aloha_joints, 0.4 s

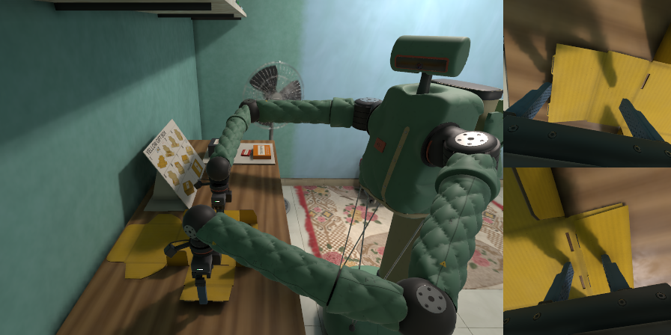R joints 88 37 -98 101 86 -80 83, 783 -103 19, 1 2 -100, -31 -95 -3, 46. L joints 71 37 -68 86 75 -97 27, 886 210 39, -1 -2 -100, -31 -95 3, 110. Torso joints 583. Base. Camera 939 815 689, -26 -86 -44, -96 29 0
[1.231, 0.643, -1.191, 1.502, 1.303, -1.699, 0.477, 1.00, 1.531, 0.645, -1.703, 1.763, 1.500, -1.392, 1.442, 0.42, 0.583, 0.000, 0.000, 0.000]

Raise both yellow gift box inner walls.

[1.248, 0.613, -1.176, 1.524, 1.328, -1.736, 0.520, 0.86, 1.524, 0.646, -1.700, 1.762, 1.499, -1.377, 1.440, 0.41, 0.583, 0.000, 0.000, 0.000]
